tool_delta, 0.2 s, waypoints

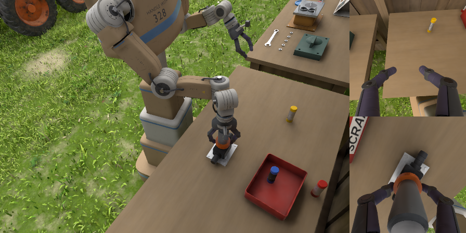R 112 785 556, 0 100 0, -99 0 12, 51, tips 0 -34 145, 0 33 146. L 292 671 1002, 50 78 -37, -59 0 -81, 50, tips 0 33 146, 0 -33 146. Base. Camera 1711, -8 74 67, 99 11 0

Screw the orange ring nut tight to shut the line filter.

R500501499500499518485t500527492i500459484 L500500500500500500501t500501500i500500500 B500500500
